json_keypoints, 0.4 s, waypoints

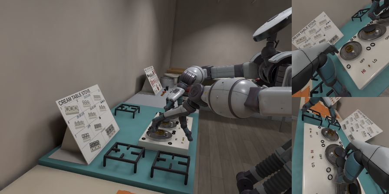R 612 10 105, 1 1 -100, 65 76 1, 25, tips 24 27 133, 25 90 135, 9 56 79. L 572 336 104, 1 0 -100, -97 23 -1, 119, tips 21 31 141, 30 -147 143, 6 -147 144. Base. Camera 480 1356 532, 22 -95 -24, -97 -24 8
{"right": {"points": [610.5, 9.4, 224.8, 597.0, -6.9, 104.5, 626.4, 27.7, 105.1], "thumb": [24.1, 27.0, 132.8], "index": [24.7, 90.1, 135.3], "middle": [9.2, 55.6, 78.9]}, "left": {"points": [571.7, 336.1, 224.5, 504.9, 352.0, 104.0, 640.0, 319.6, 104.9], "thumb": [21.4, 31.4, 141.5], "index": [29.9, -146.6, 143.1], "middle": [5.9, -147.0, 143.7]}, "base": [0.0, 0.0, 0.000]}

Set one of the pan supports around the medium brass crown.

{"right": {"points": [628.9, 131.5, 225.5, 621.2, 121.1, 105.2, 640.9, 144.4, 105.8], "thumb": [24.8, 35.9, 130.3], "index": [26.5, 79.9, 131.9], "middle": [9.2, 54.9, 79.5]}, "left": {"points": [551.0, 446.4, 203.6, 482.4, 451.2, 83.2, 621.1, 441.9, 84.0], "thumb": [21.1, 30.9, 141.4], "index": [29.8, -147.4, 142.7], "middle": [5.9, -147.6, 143.5]}}
